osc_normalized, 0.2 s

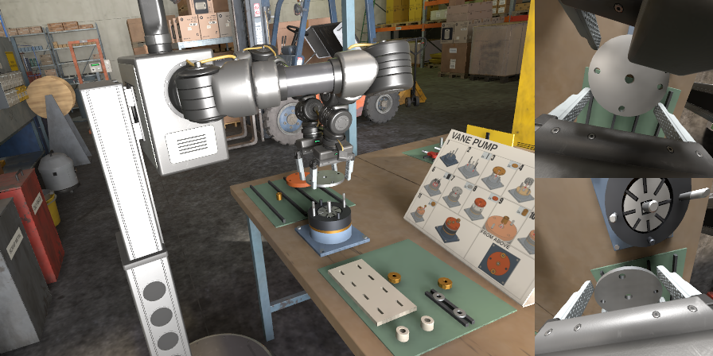R 464 -136 133, 3 20 -98, -99 12 0, 110. L 472 -55 133, -2 -19 -98, -100 9 0, 110. Base. Camera -148 -1005 575, 39 85 -37, 89 -45 -11

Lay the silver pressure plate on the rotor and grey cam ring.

[-0.108, -0.179, 0.050, 0.000, 0.000, 0.000, -0.99, -0.110, -0.185, 0.048, 0.000, 0.000, 0.000, -1.00, 0.000, 0.000, 0.000]
